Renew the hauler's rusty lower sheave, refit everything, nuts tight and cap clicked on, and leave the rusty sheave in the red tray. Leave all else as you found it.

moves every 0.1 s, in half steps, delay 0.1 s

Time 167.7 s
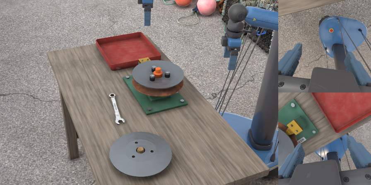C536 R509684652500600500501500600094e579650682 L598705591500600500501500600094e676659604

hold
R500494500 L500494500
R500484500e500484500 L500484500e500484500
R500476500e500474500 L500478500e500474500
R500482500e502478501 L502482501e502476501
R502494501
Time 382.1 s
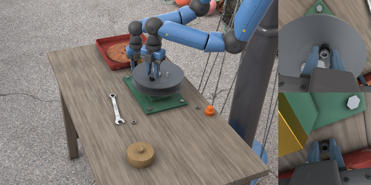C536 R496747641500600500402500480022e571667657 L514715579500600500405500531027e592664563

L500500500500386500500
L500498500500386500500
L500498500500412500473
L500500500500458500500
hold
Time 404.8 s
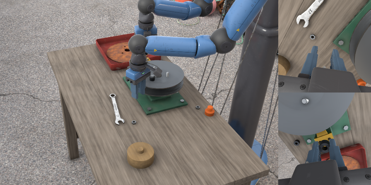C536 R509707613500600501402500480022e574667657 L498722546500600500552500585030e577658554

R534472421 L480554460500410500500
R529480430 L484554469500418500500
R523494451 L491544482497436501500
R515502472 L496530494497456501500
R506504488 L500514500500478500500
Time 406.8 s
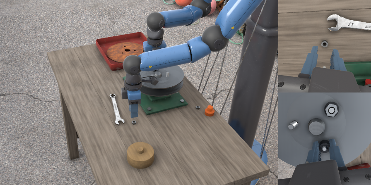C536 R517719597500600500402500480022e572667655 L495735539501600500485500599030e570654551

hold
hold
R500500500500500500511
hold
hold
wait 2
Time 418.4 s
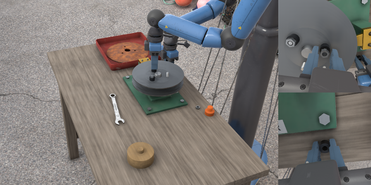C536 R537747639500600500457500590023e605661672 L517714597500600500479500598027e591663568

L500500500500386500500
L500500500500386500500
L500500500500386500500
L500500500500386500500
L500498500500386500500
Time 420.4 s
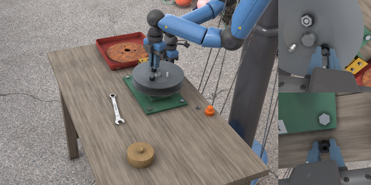C536 R537747639500600500457500590023e605661672 L517714597500600500445500583016e591663568

L500500500500614500500
L500500500500614500500
L500500500502614501500
L500500500502614501500
L500500500500614500500
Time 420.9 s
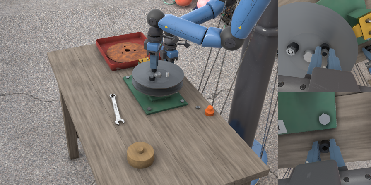C536 R537747639500600500457500590023e605661672 L517714597500600500549500587016e591663568

L500500500500614500500
L500500500500614500500
L500500500500614500500
L500500500500614500500
L500500500500614500500
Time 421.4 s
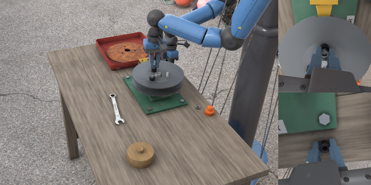C536 R537747639500600500457500590023e605661672 L517714597500600500600500508016e591663568

L500500500500614500500
L500500500500614500500
L500500500500614500500
L498500499500614500500
L498500499500614500500
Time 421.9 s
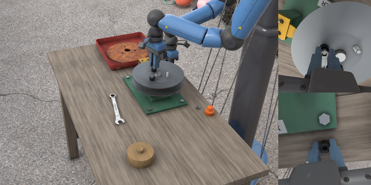C536 R537747639500600500457500590023e605661672 L517714597500600500544500410016e591663568

L498500499502606501511
L500500500500566500500
L500500500500522500500
hold
hold
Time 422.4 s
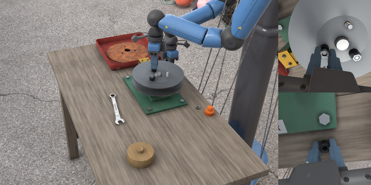C536 R537747639500600500457500590023e605661672 L517714597500600500483500401027e591663568

L500498500
L500498500500492500500
L500500500500452500500
L500500500500408500500
L500500500500390500500
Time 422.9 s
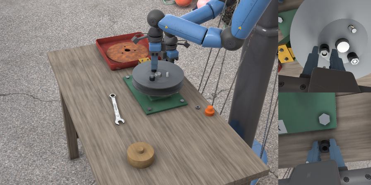C536 R537747639500600500457500590023e605661672 L517714597500600500520500402027e591663568

L500500500500386500500
L500500500500386500500
L500500500500386500500
L500498500500386500500
L503498499500386500500
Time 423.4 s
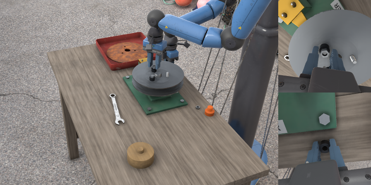C536 R537747639500600500457500590023e605661672 L517714597499600500596501472027e591663568

L502500501501386498500
L500500500501386498500
L498500499498386499500
L500500500498386499500
L500500500500386500500
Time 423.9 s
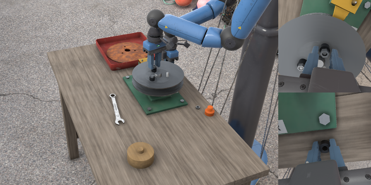C536 R537747639500600500457500590023e605661672 L517714597500600499569500572027e591663568

L500498500500386500500
L500498500500386500500
L500500500500386500500
L500500500500386500500
L500500500500386500500
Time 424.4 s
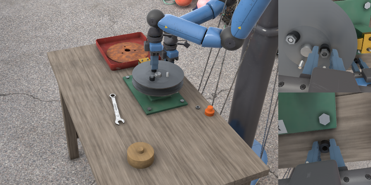C536 R537747639500600500457500590023e605661672 L517714597500600500468500595027e591663568

L500500500500386500500
L500500500500386500500
L502498501500386500500
L502498501500386500500
L500500500500386500500
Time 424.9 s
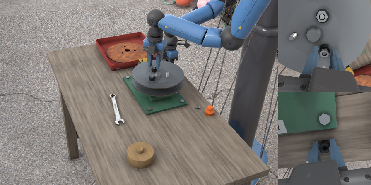C536 R537747639500600500457500590023e605661672 L517714597500600500401500515027e591663568

L500500500500394500473
L500500500500434500500
hold
hold
hold
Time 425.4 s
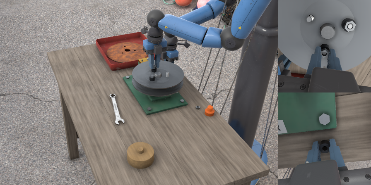C536 R537747639500600500457500590023e605661672 L517714597500600500406500465016e591663568

hold
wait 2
L500500500500548500500
L500500500500596500500
L500500500500612500500
L500500500500614500500
